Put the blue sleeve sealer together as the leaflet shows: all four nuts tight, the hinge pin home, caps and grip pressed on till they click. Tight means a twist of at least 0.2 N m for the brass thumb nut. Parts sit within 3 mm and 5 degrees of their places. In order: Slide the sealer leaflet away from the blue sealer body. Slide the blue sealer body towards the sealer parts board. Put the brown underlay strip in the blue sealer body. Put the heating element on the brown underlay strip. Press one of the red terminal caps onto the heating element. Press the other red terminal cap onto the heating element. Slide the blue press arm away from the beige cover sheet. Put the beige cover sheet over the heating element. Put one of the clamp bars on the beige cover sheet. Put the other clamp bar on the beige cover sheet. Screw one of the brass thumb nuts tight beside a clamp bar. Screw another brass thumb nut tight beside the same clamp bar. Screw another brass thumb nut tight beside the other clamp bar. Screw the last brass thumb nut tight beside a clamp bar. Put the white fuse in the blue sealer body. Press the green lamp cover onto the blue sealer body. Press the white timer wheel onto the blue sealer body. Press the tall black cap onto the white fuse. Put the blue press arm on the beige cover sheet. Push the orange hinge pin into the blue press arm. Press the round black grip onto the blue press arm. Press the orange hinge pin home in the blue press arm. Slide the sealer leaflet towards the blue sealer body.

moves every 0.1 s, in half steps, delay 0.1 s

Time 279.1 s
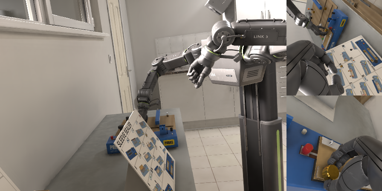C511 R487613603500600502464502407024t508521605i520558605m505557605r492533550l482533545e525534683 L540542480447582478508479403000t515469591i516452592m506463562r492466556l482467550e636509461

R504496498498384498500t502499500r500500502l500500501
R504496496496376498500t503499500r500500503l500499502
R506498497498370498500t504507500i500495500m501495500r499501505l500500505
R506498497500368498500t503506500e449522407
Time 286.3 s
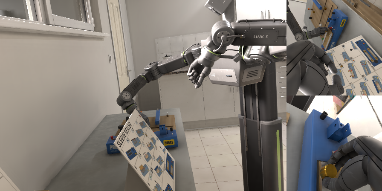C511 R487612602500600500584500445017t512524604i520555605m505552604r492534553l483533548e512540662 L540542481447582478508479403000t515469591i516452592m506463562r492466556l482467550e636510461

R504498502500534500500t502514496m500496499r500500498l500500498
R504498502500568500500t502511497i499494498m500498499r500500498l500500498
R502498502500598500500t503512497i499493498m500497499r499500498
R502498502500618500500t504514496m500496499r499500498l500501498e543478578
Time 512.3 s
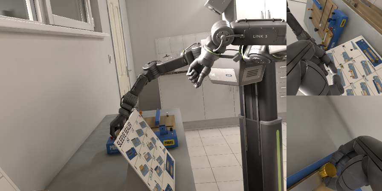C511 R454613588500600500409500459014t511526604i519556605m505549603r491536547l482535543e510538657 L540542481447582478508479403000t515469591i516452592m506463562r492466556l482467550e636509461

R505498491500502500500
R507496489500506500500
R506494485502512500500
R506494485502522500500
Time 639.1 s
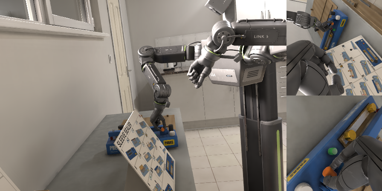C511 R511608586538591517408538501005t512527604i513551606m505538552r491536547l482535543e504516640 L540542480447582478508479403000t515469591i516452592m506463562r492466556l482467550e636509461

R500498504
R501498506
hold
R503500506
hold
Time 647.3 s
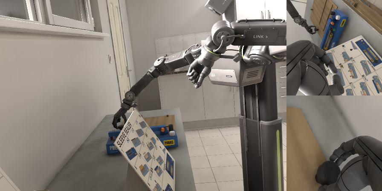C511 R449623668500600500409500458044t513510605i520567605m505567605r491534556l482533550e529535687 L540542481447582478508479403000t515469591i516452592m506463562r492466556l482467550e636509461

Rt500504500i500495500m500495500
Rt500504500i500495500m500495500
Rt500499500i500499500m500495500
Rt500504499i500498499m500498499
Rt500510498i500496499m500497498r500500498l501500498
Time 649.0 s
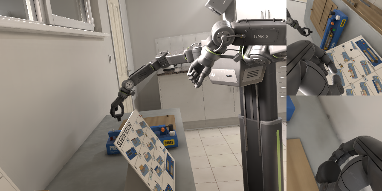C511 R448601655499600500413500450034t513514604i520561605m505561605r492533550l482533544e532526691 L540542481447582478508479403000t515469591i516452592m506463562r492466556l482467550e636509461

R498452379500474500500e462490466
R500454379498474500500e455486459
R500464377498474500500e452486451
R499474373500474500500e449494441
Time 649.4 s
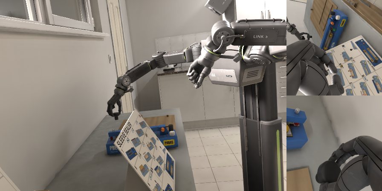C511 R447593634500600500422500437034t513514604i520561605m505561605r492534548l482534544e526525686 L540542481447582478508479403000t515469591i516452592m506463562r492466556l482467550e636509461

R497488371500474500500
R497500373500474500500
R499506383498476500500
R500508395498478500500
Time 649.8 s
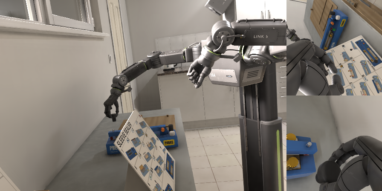C511 R447590612500600501433501426034t513514604i520561605m505561605r492534548l482534544e517524675 L540542481447582478508479403000t515469591i516452592m506463562r492466556l482467550e636509461

R501506419498484500500
R501504441500488500500
R502502468
R503500488500496502500
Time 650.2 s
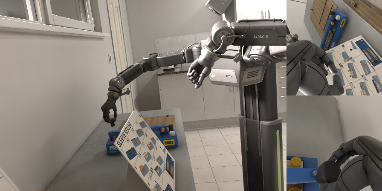C511 R446591596501600500441500419034t513514604i520561605m505561605r492534548l482534544e511527665 L540542480447582478508479403000t515469591i516452592m506463562r492466556l482467550e636509461

R502498498
hold
hold
hold
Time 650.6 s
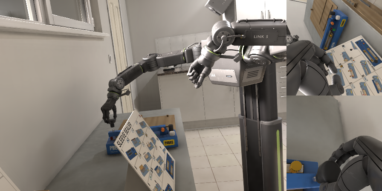C511 R446591595500600500443500418034t513514604i520561605m505561605r492534548l482534544e510527663 L540542481447582478508479403000t515469591i516452592m506463562r492466556l482467550e636509461

hold
R502498502
R502498504
hold
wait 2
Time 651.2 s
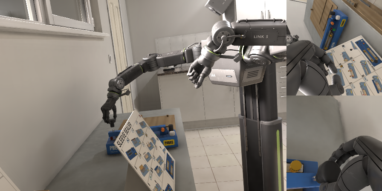C511 R446591595500600500443500418034t513514604i520561605m505561605r492534548l482534544e511527664 L540542481447582478508479403000t515469591i516452592m506463562r492466556l482467550e636509461

R502500500
R502504498
R504510496
R504512498
R504512500
R502510500
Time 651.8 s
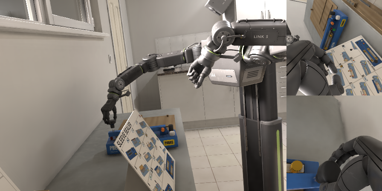C511 R446593594500600500443500418034t513514604i520561605m505561605r492534548l482534544e510527663 L540542480447582478508479403000t515469591i516452592m506463562r492466556l482467550e636509461

R502508500
R502506500
R504504500
R504504502
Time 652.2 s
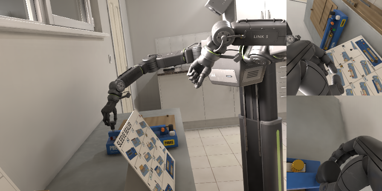C511 R446595594500600500443500418034t513514604i520561605m505561605r492534548l482534544e510528663 L540542480447582478508479403000t515469591i516452592m506463562r492466556l482467550e636509461

R502504502
R500506502
R500506500
R502506500
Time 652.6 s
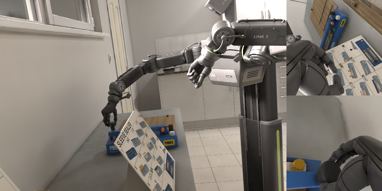C511 R446596594500600500443500418034t513514604i520561605m505561605r492534548l482534544e510529663 L540542480447582478508479403000t515469591i516452592m506463562r492466556l482467550e636509461

R504506502
R504508502
R502508502
R502508500t502515497r500501499l500501499
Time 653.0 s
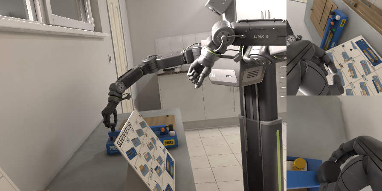C511 R447597594500600500443500418034t513514604i520561605m505561605r492534548l482534544e510530662 L540542480447582478508479403000t515469591i516452592m506463562r492466556l482467550e636509461

R502508500
hold
hold
hold
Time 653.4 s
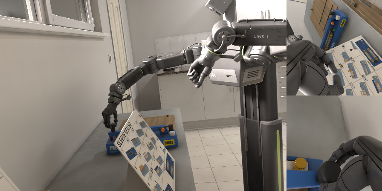C511 R447598594500600500443500418034t513514604i520561605m505561605r492535547l482535543e510530662 L541542480447582478508479403000t515469591i516452592m506463562r492466556l482467550e636509461

R502508502t503523495i499489498m500490497r499501500
R502510502t503528493i499487497m500488496
R502512502
Rt503528492
R500512502i498487497m499488496r500500499
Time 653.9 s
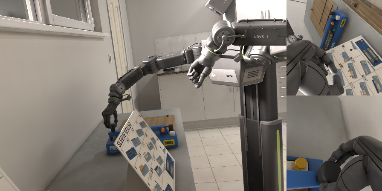C511 R447598594500600500443500418034t513514604i520560605m505561604r491536547l482535543e510530662 L541542480447582478508479403000t515469591i516452592m506463562r492466556l482467550e636509461

hold
R502514502
hold
hold
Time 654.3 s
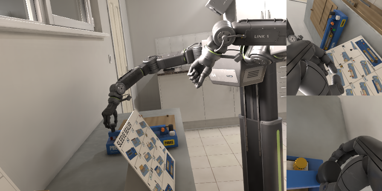C511 R447598594500600500443500418033t513515604i520561605m504561604r491536547l482535543e510530661 L541542480447582478508479403000t515469591i516452592m506463562r492466556l482467550e636509461

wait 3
R500502504
R500494504
R500492504
hold
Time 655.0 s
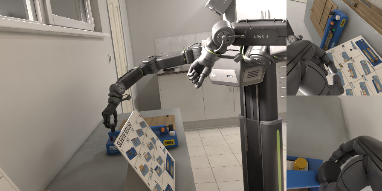C511 R447598594500600500443500418033t513515604i520561605m504560604r491536547l482535543e510530662 L540542480447582478508479403000t515469591i516452592m506463562r492466556l482467550e635509461

hold
hold
hold
hold
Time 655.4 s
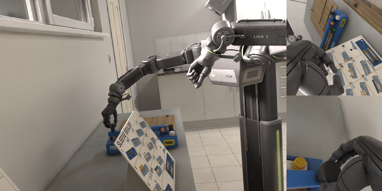C511 R446598594500600500443500418033t513515604i520561605m504561605r491536547l482535543e510530662 L540542481447582478508479403000t515469591i516452592m506463562r492466556l482467550e636509461

Rt502521496i499489498m500491498
Rt501507499i500496499m500497499
Rt500499500i500501500m500501500
Rt500499500i500501500
Rt500499500i500502500m500502500
Rt500498500i500502500m500502500
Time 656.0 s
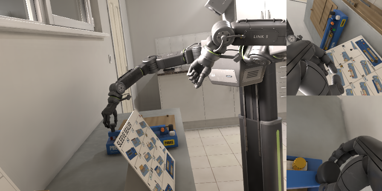C511 R446598594500600500443500418037t513513604i520562605m504562605r491536547l482535543e510530662 L540542481447582478508479403000t515469591i516452592m506463562r492466556l482467550e636509461

Rt500495500i500506500m500505500r500499501l500500501
Rt500496500i500505500m500505500r500498503l501498502
Rt500498500m501504500r500499505l500499504
Rl500499503
Rt500501500r500500502
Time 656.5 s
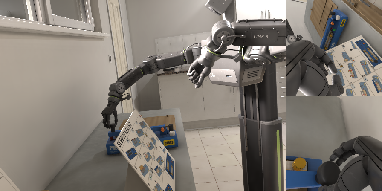C511 R446597594500600500443500418047t513509604i520568605m505568605r491534550l482533545e510530662 L540542480447582478508479403000t515469591i516452592m506463562r492466556l482467550e636509461

Rr500500502l500500503
hold
R502496500r500500502
Rr500500502
R502488500l501500501
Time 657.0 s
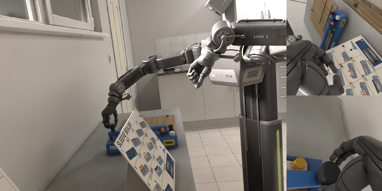C511 R446597594500600500443500418046t513510604i520568605m505568605r491534553l481533549e510530662 L540542480447582478508479403000t515469591i516452592m506463562r492466556l482467550e636509461

R502482502
R502472502r500500501
R504470502
R502476502
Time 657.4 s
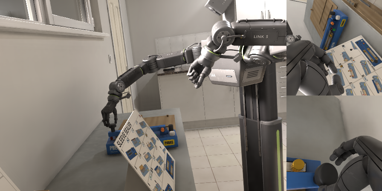C511 R446595594500600500443500418046t513510604i520568605m505568605r491534555l482533550e510529663 L540542480447582478508479403000t515469591i516452592m506463562r492466556l482467550e636509461

hold
hold
hold
R503492488t500503500i500497500m500497500
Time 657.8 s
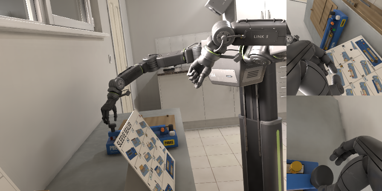C511 R446592594500600500443500418046t513510604i520568605m505568605r491534555l482533550e511528663 L540542480447582478508479403000t515469591i516452592m506463562r492466556l482467550e636509461

R505486475t500505500i500495500m500495500
R517482454506498497500t500505500i500495500
R533486440513494492500t500505500i500495500m500495500
R556494429525488487500t500504500i500495500m500495500e475476437
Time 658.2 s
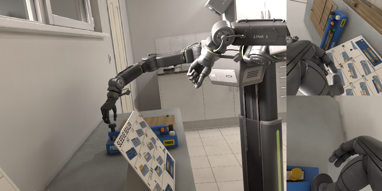C511 R448590589501600502443502418037t513514604i520564605m505564605r491534555l482533550e510527661 L540542481447582478508479403000t515469591i516452592m506463562r492466556l482467550e636509461

R572504427532484482500t500504500i500495500m500495500
R584510428536482480500t500504500i500495500m500495500
R588518429538482480500t500504500i500495500m500495500
R587530434536482480500t500504500i500495500m500495500
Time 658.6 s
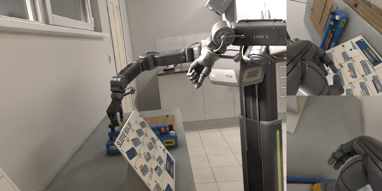C511 R460591577510597521452523415027t513518605i520558605m505558605r491534555l482533550e506523650 L540542480447582478508479403000t515469591i516452592m506463562r492466556l482467550e636509461

R578548443534482480500t500504500i500495500m500495500
R560572463526486485500t500505500i500495500m500495500e495524420
R539592485517492490500t500505500i500495500m500495500
R519604504t500505500i500495500m500495500
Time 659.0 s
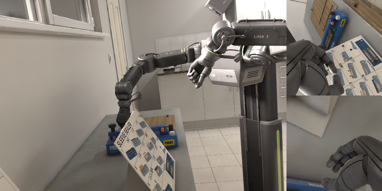C511 R473600568517590540464544418016t513523605i520552605m505552605r491534555l482533550e503525635 L540542480447582478508479403000t515469591i516452592m506463562r492466556l482467550e636509461

R508606515t499505500i500495500m500495500
R504594516t499505500i500495500m500495500
R502578514t500505500i500494500m500495500
R501556510t500505500m500495500
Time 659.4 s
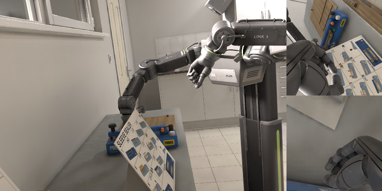C511 R474618570518589542465546418004t512529605i520546606m505546605r491534555l482533550e504534631 L540542480447582478508479403000t515469591i516452592m506463562r492466556l482467550e636509461

R501538508t500505500
R501520506t500505500
R502510504t500503499i499498499m500498499
Rt501508497i499496498m499496498r500500499l500500499
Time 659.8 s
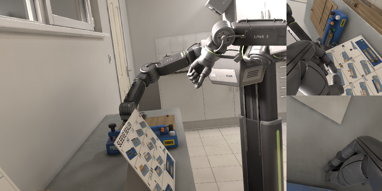C511 R474624571518589542465546418000t513534605i520542606m505542606r491534555l482533550e505539630 L540542480447582478508479403000t515469591i516452592m506463562r492466556l482467550e636509461

Rt501511496i498494498m499494497r500500497l500500498
Rt500505498i500498499m500498499
Rl500500498
R501498506r500500498l500500498
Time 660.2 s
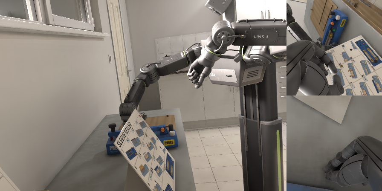C511 R474625571518589542465546418000t512535604i520541605m505541605r491534553l482533548e506539629 L540542480447582478508479403000t515469591i516452592m506463562r492466556l482467550e636509461

R501498512
R502498516t501505499r500501498
R502498520r500501499e497492510
R502498520
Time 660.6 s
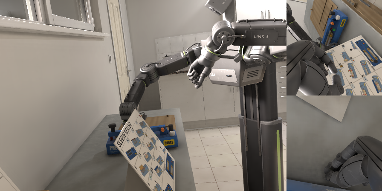C511 R474625573518589542465546418000t512534604i520539605m505541605r491535551l482533546e505539631 L540542480447582478508479403000t515469591i516452592m506463562r492466556l482467550e636509461

R500498520
R502498520t501504498r500500501
R502498520l501500501
R502498520
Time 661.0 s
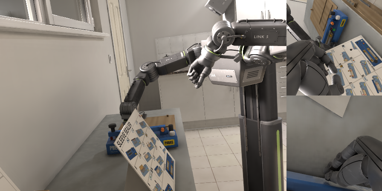C511 R474625576518589542465546418000t512534605i520539605m505541605r492535551l482533546e505538633 L540542480447582478508479403000t515469591i516452592m506463562r492466556l482467550e636510461

R501500522t500504499
R501500524
R501500528i500499500l500500499
R502502532r500500499
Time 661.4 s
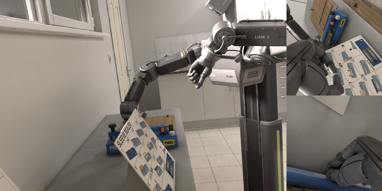C511 R474624577518589542465545418000t514539603i521542605m506543606r492535552l482533547e505537636 L541542480447582478509480402000t515469591i516452592m506463562r492466556l482467550e636510461

R500502534t498498500i499498500
R500504538t498500499i498493497m499493497
R501504540i497492497
R501504540
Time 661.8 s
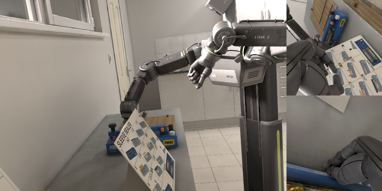C511 R474624579517589542465546418000t514543602i522544606m506545607r492535551l482533546e505537638 L541542479447582478509480402000t515469591i516452592m506463562r492466556l482467550e636509461

R503504540
R502504538t499499500
R504504534i497494498
hold
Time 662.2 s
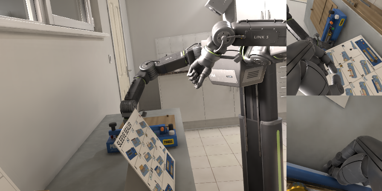C511 R474624583518589542465546418000t514542602i521542606m506545607r492535551l482533546e505536641 L540542480447582478508479402000t515469591i516452592m506463562r492466556l482467550e636509461

hold
hold
hold
hold
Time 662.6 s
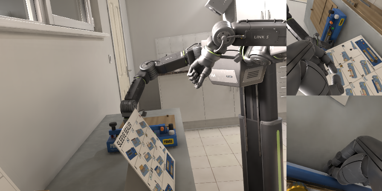C511 R474624584518589542465546418000t513542602i521543606m506544606r492535551l482533546e505536642 L540542480447582478508479403000t515469591i516452592m506463562r492466556l482467550e636509461

R502504520
R503504526
R503504530
R504504534
R504504536i498493497
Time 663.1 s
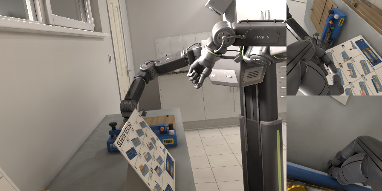C511 R474624585518589542465546418000t513543602i521543606m506545607r492535551l482533546e506536643 L540542480447582478508480402000t515469591i516452592m506463562r492466556l482467550e636509461

R504504538t500499500
R504506536
R506506534
R505506530
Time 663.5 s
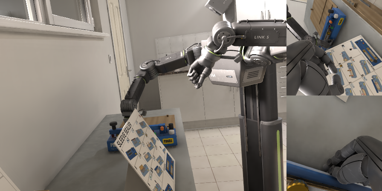C511 R474624587517589542465546418000t514544601i522543606m506546607r492535551l482533546e506536645 L540542480447582478508480402000t515469591i516452592m506463562r492466556l482467550e636509461

hold
hold
hold
hold
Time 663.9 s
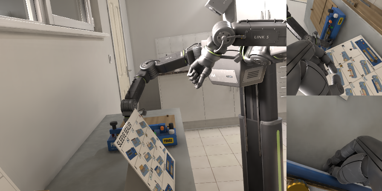C511 R474624589518589542465546418000t514544601i522543606m506546607r492535551l482533546e506536646 L540542480447582478508479402000t515469591i516452592m506463562r492466556l482467550e636509461

R504504514
R503504508
R502504500
R501504494
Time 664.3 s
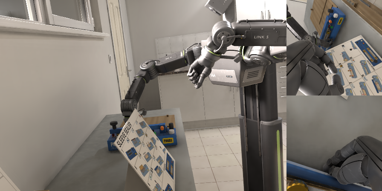C511 R474624589518589542465546418000t514543602i522542605m506545607r492535551l482533546e506536646 L540542480447582478508479403000t515469591i516452592m506463562r492466556l482467550e636509461

R502502486i497494498
R502500480
R499498474t500504499i497496499
R501496476t500505498r500500499l500501499e495498470
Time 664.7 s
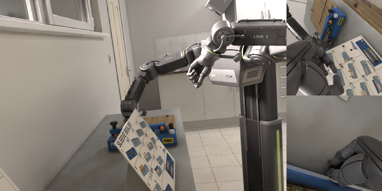C511 R474624587518589542465546418000t513539603i521541605m505541606r492535551l482533546e506537643 L540542481447582478508479403000t515469591i516452592m506463562r492466556l482467550e636510461

R516488480502500500500
R533476486506502497500t501506498i498495498r500501499
R557464487509504495500t501508497i498494497m499494496r500501499l500500499
R573452486511506495500t501509496i498493497r500501498l500500499
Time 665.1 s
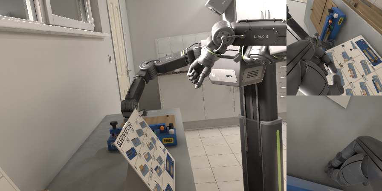C511 R476623583518588543465547419000t513539603i520542605m505541606r492535550l482534545e505535640 L540542480447582478508479403000t515469591i516452592m506463562r492466556l482467550e636509461

R585446484513508494500t501505498i499496498m500496497l500501498
R591444485515508492500t500498500i501500500m500499499
R596452495513506492500r500500501l501500500
R597464507511504493500m499499500r500499502l501499502e499474508
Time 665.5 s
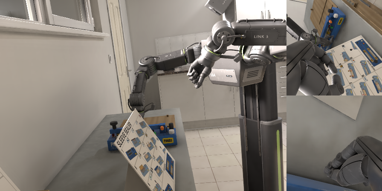C511 R490614580523584549463554424000t512539603i520540605m505541605r492536548l482535543e504529641 L540542480447582478508479403000t515469591i516452592m506463562r492466556l482467550e636509461

R591480520e500478514
R577490525e502488518 Le498498500
R557498524502502498500i500501500r500500501l500500501
R536500518m500500499
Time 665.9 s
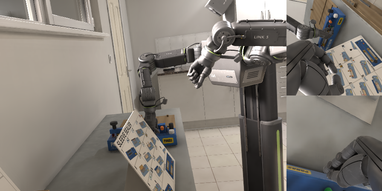C511 R505610582526581552463558427000t512538603i521540605m504541606r492535550l482534545e504525643 L541542480447582478508479403000t515469591i516452592m506463562r492466556l482467550e636510461

R519502512
hold
hold
Rt500499500
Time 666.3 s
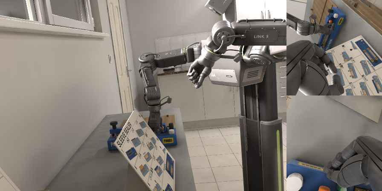C511 R510610584527581552463559428000t512538603i520540605m504542605r492535551l482534546e505525645 L540542480447582478508479403000t515469591i516452592m506463562r492466556l482467550e636509461

Rt500499499
hold
R502500502i501502501
R502500504
R503500508
R502500514
